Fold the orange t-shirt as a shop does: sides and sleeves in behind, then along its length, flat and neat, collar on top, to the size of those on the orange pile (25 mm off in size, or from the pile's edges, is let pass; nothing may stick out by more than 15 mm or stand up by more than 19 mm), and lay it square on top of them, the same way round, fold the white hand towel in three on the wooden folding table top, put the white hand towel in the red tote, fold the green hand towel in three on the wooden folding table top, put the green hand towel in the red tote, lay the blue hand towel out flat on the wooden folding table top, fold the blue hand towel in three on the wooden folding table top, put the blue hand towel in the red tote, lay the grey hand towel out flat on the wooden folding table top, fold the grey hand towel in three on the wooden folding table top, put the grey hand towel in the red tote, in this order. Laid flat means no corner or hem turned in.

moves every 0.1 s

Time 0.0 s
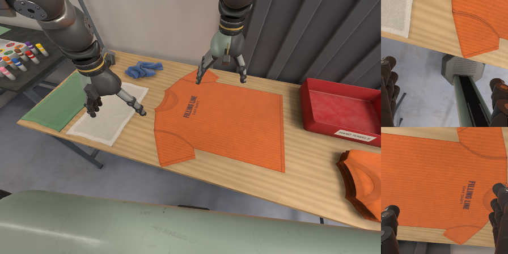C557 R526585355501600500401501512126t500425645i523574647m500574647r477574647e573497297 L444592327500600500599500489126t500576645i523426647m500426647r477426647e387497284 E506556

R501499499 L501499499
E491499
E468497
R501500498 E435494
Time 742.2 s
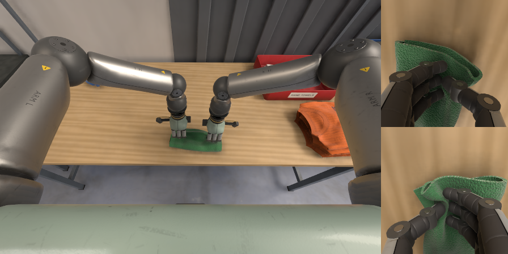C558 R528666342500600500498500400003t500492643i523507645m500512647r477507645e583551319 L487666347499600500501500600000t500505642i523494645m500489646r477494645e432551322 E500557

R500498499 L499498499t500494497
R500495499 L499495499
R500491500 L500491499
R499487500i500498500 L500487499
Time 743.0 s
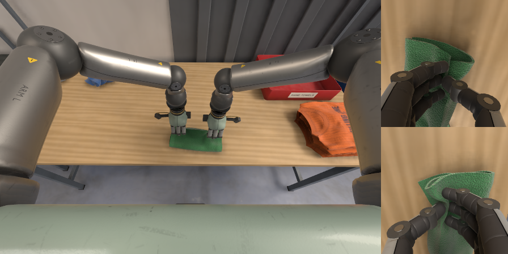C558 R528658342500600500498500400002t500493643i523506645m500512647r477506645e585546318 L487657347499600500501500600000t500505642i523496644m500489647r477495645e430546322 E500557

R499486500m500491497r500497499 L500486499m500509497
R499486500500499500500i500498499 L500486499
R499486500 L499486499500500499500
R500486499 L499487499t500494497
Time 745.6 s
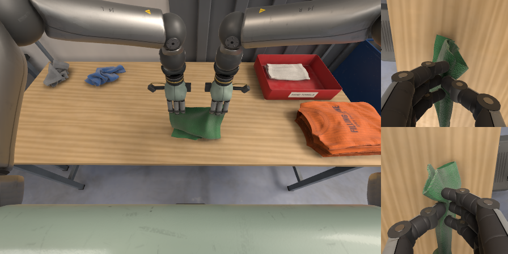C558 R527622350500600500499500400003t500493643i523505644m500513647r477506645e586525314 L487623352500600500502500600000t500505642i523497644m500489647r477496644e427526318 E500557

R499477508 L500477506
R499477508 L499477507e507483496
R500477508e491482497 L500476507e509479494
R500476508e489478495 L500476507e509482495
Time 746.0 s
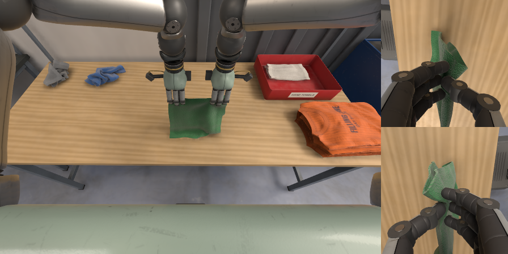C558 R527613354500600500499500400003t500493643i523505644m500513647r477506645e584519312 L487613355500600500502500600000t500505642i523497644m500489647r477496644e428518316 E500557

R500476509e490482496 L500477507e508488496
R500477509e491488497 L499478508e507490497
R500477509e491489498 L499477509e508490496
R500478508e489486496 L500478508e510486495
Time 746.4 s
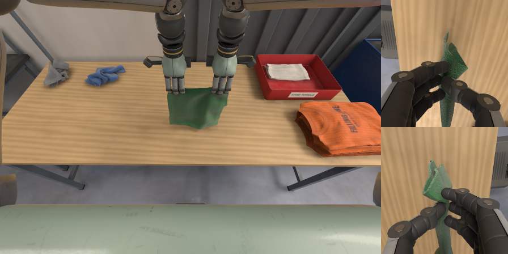C558 R528604358500600500499500400003t500493643i523505644m500513647r477505645e581512310 L487604359500600500502500600000t500505642i523497644m500489647r477496644e431513314 E500557

R500478508e487483495 L500478507e512484493
R500479507e488487496 L500479506e512487494
R500482505e490492498 L500482504
R500485505 L500486504
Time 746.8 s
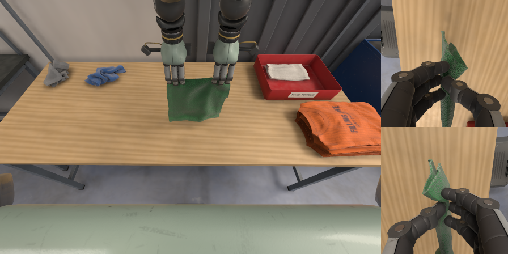C558 R528595362500600500499500400003t500493643i523505644m500513647r477505645e577506308 L487595363500600500502500600000t500505642i523497644m500489647r477496644e434506311 E500557

R500492503 L499492502
L499497500
hold
hold
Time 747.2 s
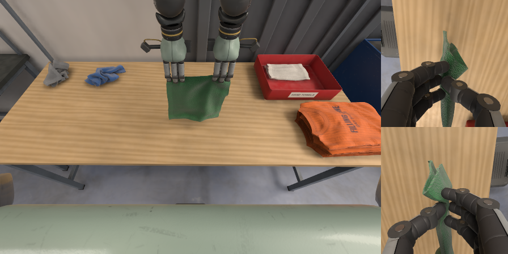C558 R528594363500600500499500400003t500493643i523505644m500513647r477505645e576505308 L487594363500600500502500600000t500505642i523497644m500489647r477496644e435505310 E500557

hold
hold
L500499499
hold
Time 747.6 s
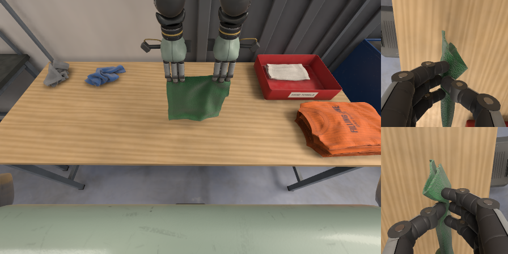C558 R528594363500600500499500400003t500493643i523505644m500513647r477505645e576505308 L487594363500600500502500600000t500505642i523497644m500489647r477496644e435505311 E500557

hold
hold
hold
hold
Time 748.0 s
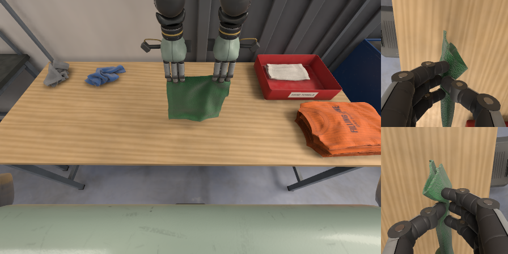C558 R528594363500600500499500400003t500493643i523505644m500513647r477505645e576505308 L487594363500600500502500600000t500505642i523497644m500489647r477496644e435505311 E500557

hold
hold
hold
hold
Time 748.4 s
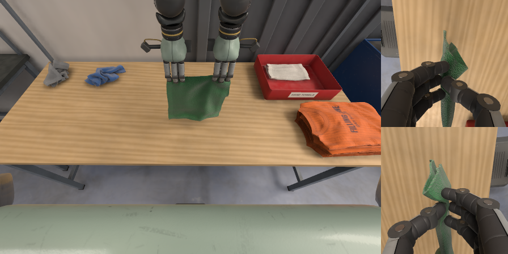C558 R528594363500600500499500400003t500493643i523505644m500513647r477505645e576505308 L487594363500600500502500600000t500505642i523497644m500489647r477496644e435505310 E500557

hold
hold
hold
hold
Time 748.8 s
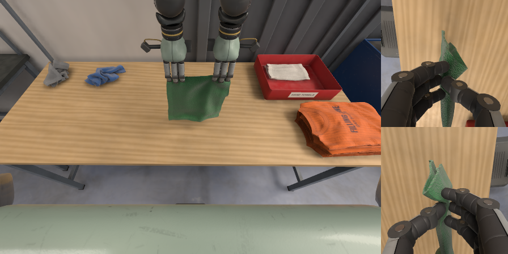C558 R528594363500600500499500400003t500493643i523505644m500513647r477505645e576505308 L487594363500600500502500600000t500505642i523497644m500489647r477496644e435505311 E500557

hold
hold
hold
hold
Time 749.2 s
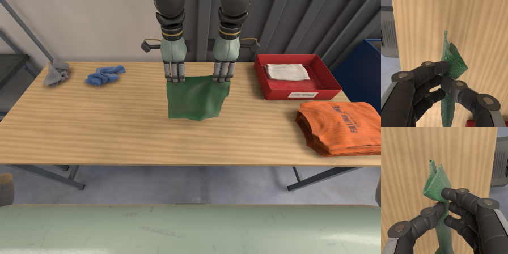C558 R528594363500600500499500400003t500493643i523505644m500513647r477505645e576505308 L487594363500600500502500600000t500505642i523497644m500489647r477496644e435505311 E500557

hold
R500503498 L499504498
R500508498 L499509498500499500500
R500514497 L500515498
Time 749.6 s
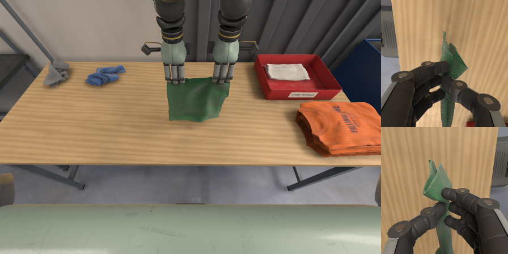C558 R528596363500600500499500400003t500493643i523505644m500513647r477505645e577506308 L487597363500600500501500600000t500505642i523497644m500489647r477496644e435507311 E500557

R500519496 L500518497
R500519492 L500518493
R499517488 L500516488500500499500
R499515485 L499515484
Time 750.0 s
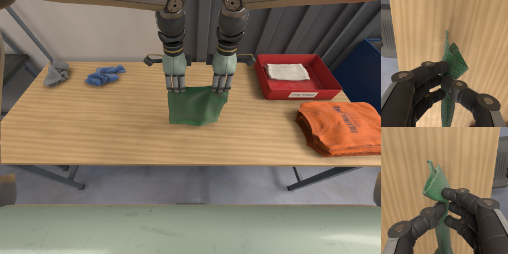C558 R527605359500600500499500400003t500493643i523505644m500513647r477505645e579510310 L487605360500600500501500600000t500505642i523497644m500489647r477496644e432511313 E500557

R499514484 L499515484
R500513484499500500500 L500514484499500500500
R500514484 L500513483498500500500
R500513483499500500500 L500513483498500500500
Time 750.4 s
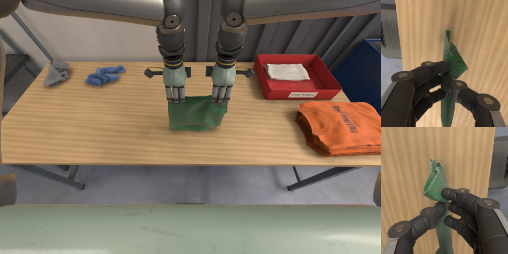C558 R527610354500600499499499400003t500493643i523505644m500513647r477505645e583513310 L487610354500600498501502600000t500505642i523497644m500489647r477496644e429514314 E500557

R500513483498500500500 L499513483
R500513483 L499512482498500500500
R499513482498500500500 L499513482
R499512483e502506502 L500513483498500500500
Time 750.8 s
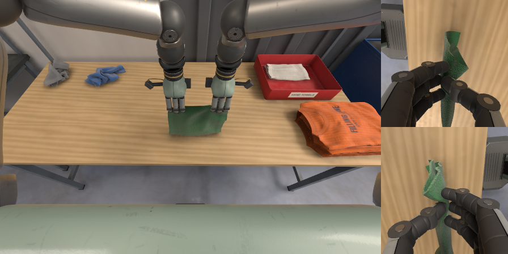C558 R527616347500600496499496400003t500493643i523505644m500513647r477505645e585516311 L487616347500600496501504600000t500505642i523497644m500489647r477496644e427517315 E500557

R500513483498500500500e502506502 L500513483
R500513483e502506502 L500512483499500500500
R500513482499500500500 L499513482498500500500
R500512483499500500500 L499513483e499506502
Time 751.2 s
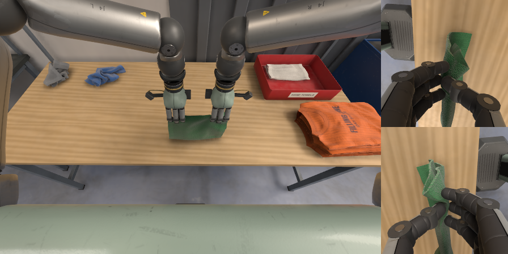C558 R527623339500600494499494400002t500493643i523505644m500513647r477505645e586519311 L487623340500600494501506600000t500505642i523497644m500489647r477496644e425520316 E500557

R499513483498500500500 L500513483499500500500
R499513483 L500512483498500500500
R500513483498500500500 L499513483
R500513483 L499513483499500500500
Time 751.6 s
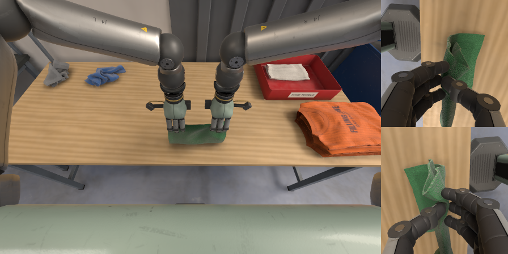C558 R527629332500600491499491400002t500493643i523505644m500513647r477505645e588522312 L487629332500600491501509600000t500505642i523497644m500489647r477496644e424523317 E500557

R499513483499500500500 L499512483499500500500
R500510486499500500500 L500510486499500500500
R500506490 L500507490499500500500
R500503494 L500503494
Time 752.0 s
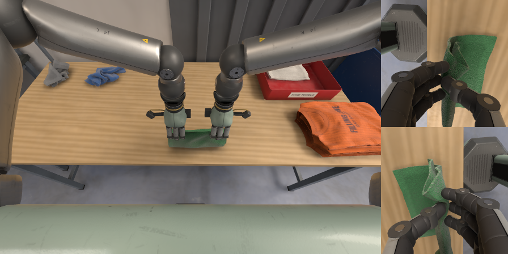C558 R527633327500600490499490400002t500493643i523505644m500513647r477505645e588525313 L487633327500600490501510600000t500505642i523497644m500489647r477496644e424526318 E500557

hold
hold
hold
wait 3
R499504493497500500500 L499504493497500500500
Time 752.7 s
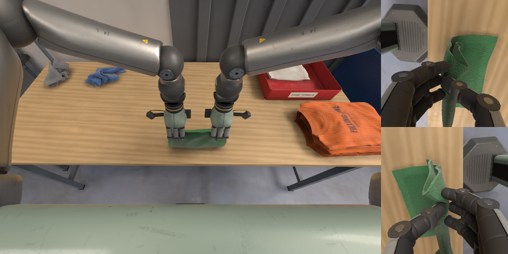C558 R527634327500600490499490400002t500493643i523505644m500513647r477505645e588526313 L487634327500599490501510599000t500505642i523497644m500489647r477496644e424526318 E500557

R499508487494500501500 L499508487494500500500
R499510484493500501500 L499511484494500500500
R500509485494500500500 L500509485494500500500
R500506490496500500500 L500505490
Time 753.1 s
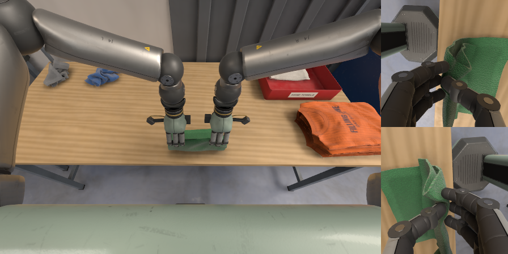C558 R527638321499598481499481402002t500493643i523505644m500513647r477505645e588529314 L487638321500598481501519598000t500505642i523497644m500489647r477496644e424530319 E500557

hold
hold
hold
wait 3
R500500503501500500500 L499501504
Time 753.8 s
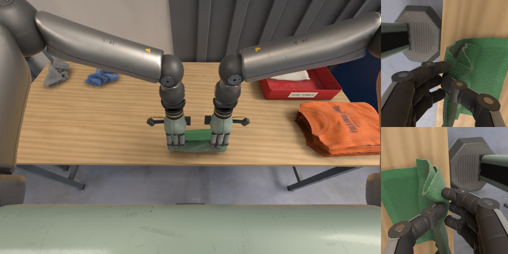C558 R527638320499598480499480402002t500493643i523505644m500513647r477505645e588530314 L487638320500598480501520598000t500505642i523497644m500489647r477496644e424531319 E500557

R500501509 L499502509
R500502515501500499500 L500503515501500500500
R500504519502500499500e490499503 L500504520e508501502
R500507520501500500500 L499507520e509502502
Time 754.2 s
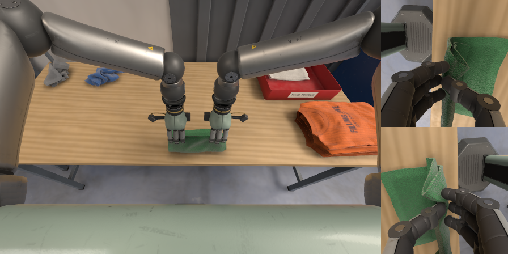C558 R527640326500598481499481402002t500493643i523505644m500513647r477505645e586530315 L487640327500598481501519598000t500505642i523497644m500489647r477496644e426531319 E500557

R500509519 L500510519
R500512518499500500500 L500512517499500500500
R500514517498500500500 L500513517498500500500
R500514517498500500500 L500514517498500500500
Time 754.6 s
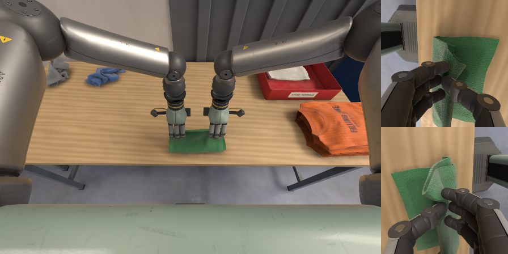C558 R527644334500598480498480402002t500493643i523505644m500513647r477505645e581534317 L487644334500598480501520598000t500505642i523497644m500489647r477496644e430535321 E500557

R500514517498500500500 L500514517498500500500
R501514517498500500500 L500514516498500500500
R500514516498500500500 L500514517498500500500
R500514516498500500500 L500514517498500500500
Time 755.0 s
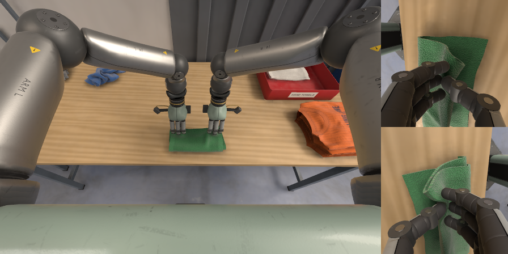C558 R527651342500597476498476403002t500493643i523505644m500513647r477505645e575539320 L487652343500597475501525597000t500505642i523497644m500489647r477496644e437540322 E500557

R500514517498500500500 L500514517498500500500
R500514517497500500500e480524504 L500515516497500500500
R500515516497500500500e477524504 L500516515497500500500e523526501
R501517514496500500500e471523503 L500517515496500500500e528528498
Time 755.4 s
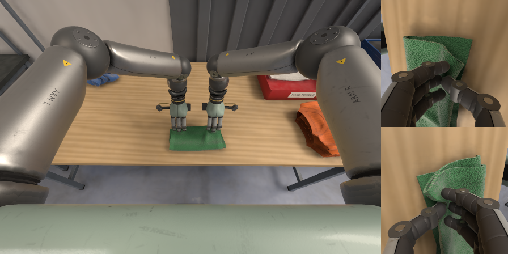C558 R527658350499596471498471404002t500493643i523505644m500513647r477505645e567548321 L487659351500596471501529596000t500505642i523497644m500489647r477496644e445549322 E500557

R500516514497500500500e469525502 L499516514496500500500e533524497
R500513511497500500500e471525500 L499513511497500500500e530519496
R500508508e477519500 L500508508e523514496
Re484512499 L500503503e515510497
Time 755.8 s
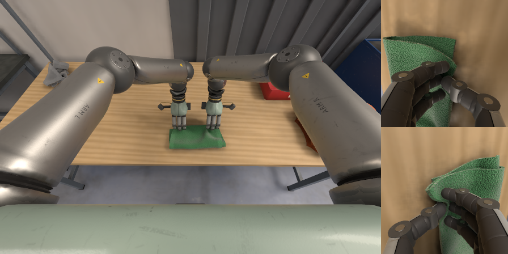C558 R527664355499594466499466406002t500493643i523505644m500513647r477506645e557556321 L487665356500594466501534594000t500505642i523497644m500489647r477496644e456556320 E500557

Lt500494498e507505499
R500499498500500499500 L500500497500500500500
hold
R500500498 Lm500510497
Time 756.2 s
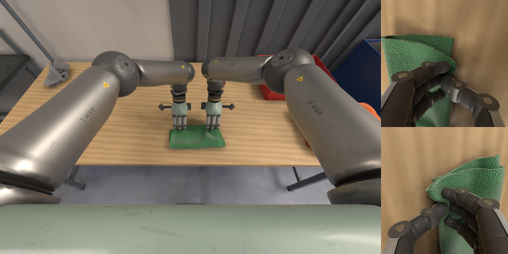C558 R527665356500594466499466406002t500493643i523505644m500513647r477505645e556557321 L487666356500594466501534594000t500504642i523497644m500489647r477496644e458558320 E500557

R501499498500500500500 Li500501500
Lt500494497
L499498498r500502500
Lt500493497m500510496
